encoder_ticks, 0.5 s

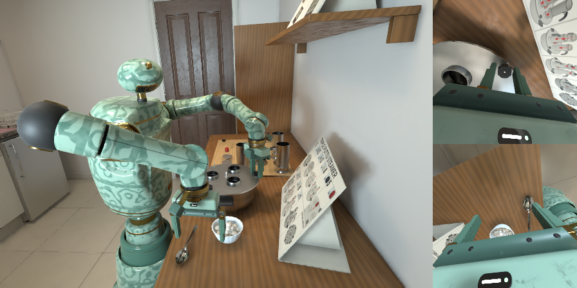R joints 6 118 -11 124 -94 74 -76, 364 -421 961, 0 0 -100, -99 10 0, 110. L joints 112 -2 -110 65 -97 91 -109, 542 -37 944, 0 0 -100, 58 -81 0, 36. Torso joints 277. Base. Camera 474 -916 1388, -10 94 -33, 99 8 -6
2118,3386,1923,3460,977,2889,1180,110,3320,2025,793,2790,943,3087,810,36,277,0,0,2048

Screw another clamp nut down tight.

2119,3386,1923,3460,978,2890,1180,110,3298,2035,831,2793,894,3114,1581,36,277,0,0,2048
